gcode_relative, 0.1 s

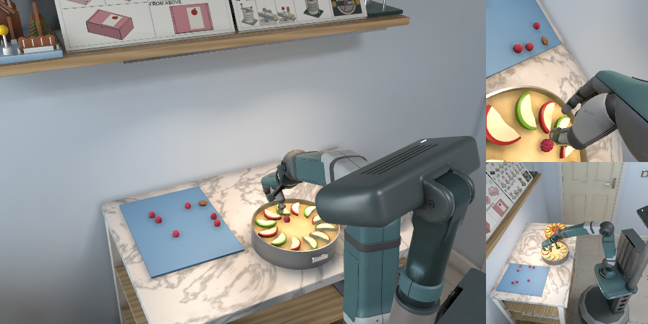R 514 -267 101, -3 -23 -97, 97 -25 3, 16, tips 15 25 125, 15 68 126, 7 43 74. Base. Camera -200 635 894, 59 -63 -50, -72 -69 1

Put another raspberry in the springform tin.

G91 G1 X18.3 Y13.2 Z-2.9 A-1.2 B0.3 C3.1 S16.2
